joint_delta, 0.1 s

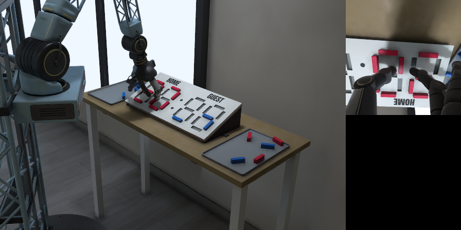R joints -46 32 -2 135 9 -8 -92, 455 370 84, 27 22 -94, -61 80 1, 33, tips 0 -30 176, 30 120 161, 0 26 178, -30 121 160. Torso joints 523. Base. Camera 331 -1405 822, 11 90 -43, 99 -12 1

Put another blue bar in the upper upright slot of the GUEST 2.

R429487464490512543494501t500500500i500503497m500500500r500503497 B500500500
